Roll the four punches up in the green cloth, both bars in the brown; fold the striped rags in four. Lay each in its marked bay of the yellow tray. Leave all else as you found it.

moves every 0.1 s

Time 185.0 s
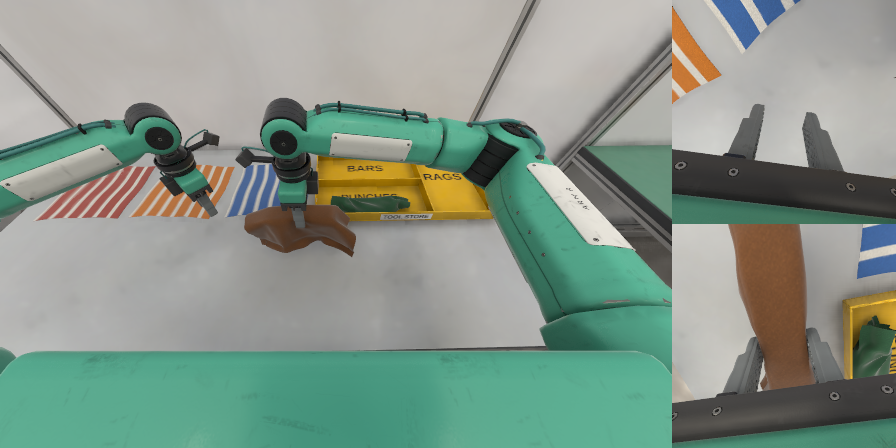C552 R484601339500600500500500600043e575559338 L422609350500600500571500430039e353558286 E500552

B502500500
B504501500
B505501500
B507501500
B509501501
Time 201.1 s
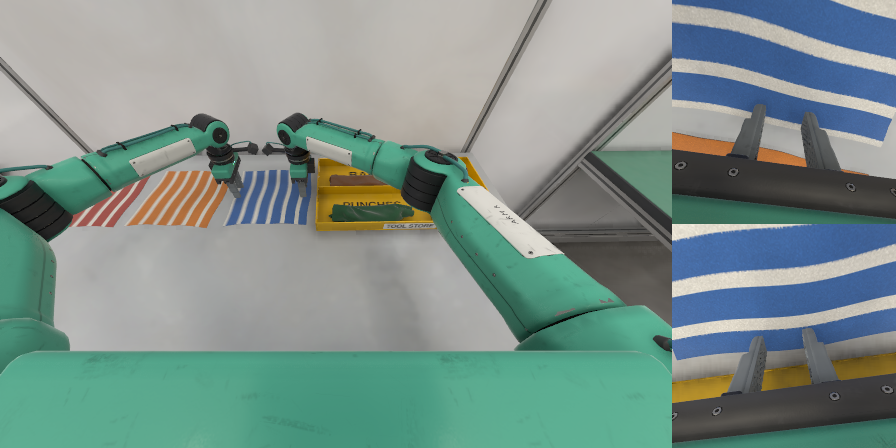C552 R477633394500600500497500600037e550572336 L423633391500600500503500400036e374567311 E500552

R501506500 L501507500
R500506499 L501507499
R500505499 L500506499
R501504499 L500504500
R501504499 L501503500
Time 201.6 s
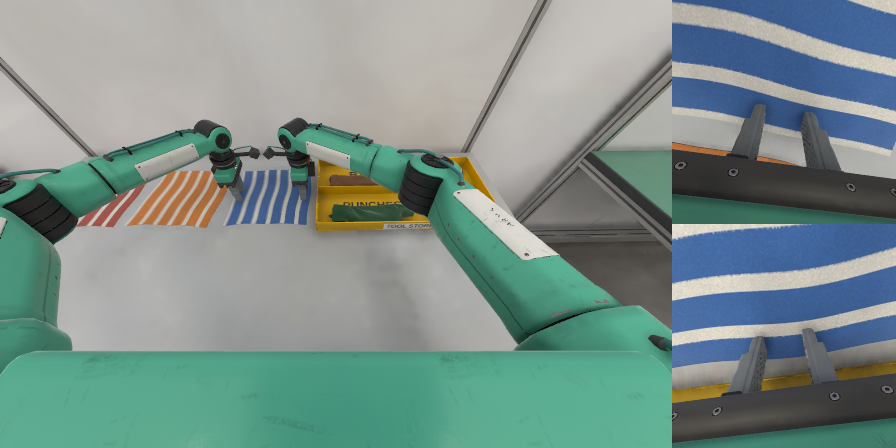C552 R477637394500600500497500600037e549574335 L423638391500600500503500400036e375569311 E500552

R501503499 L501503499
R501501499
R501501499500500500497
hold
L501500499
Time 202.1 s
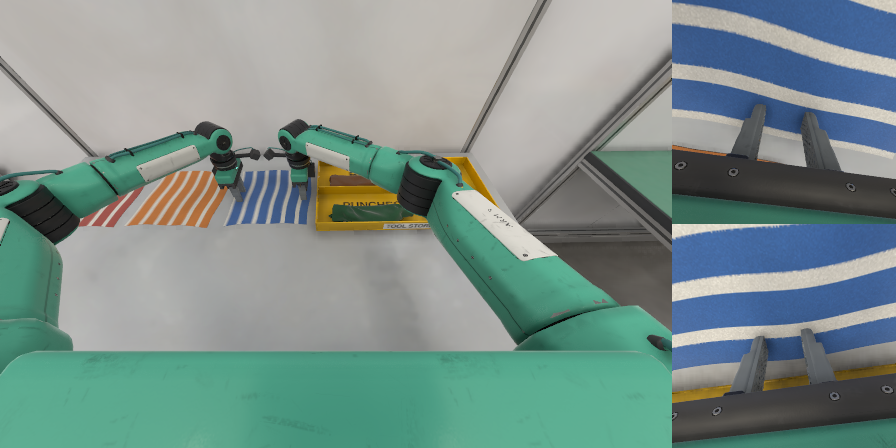C552 R477638394500600500498500600034e549574335 L423638391500600500503500400036e375570312 E500552

hold
hold
R501501499500500500496 L501500499500500500492
hold
hold
hold
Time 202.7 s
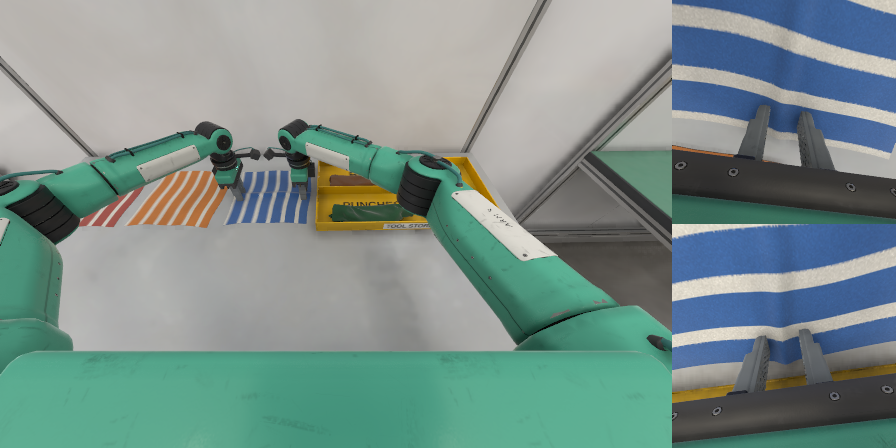C552 R477638394500600500498500600030e548574335 L423638391500600500503500400028e375570312 E500552

R501500499500500500493 L501500499500500500496
hold
hold
hold
R501500498501499501496 L500500499500500500494
hold
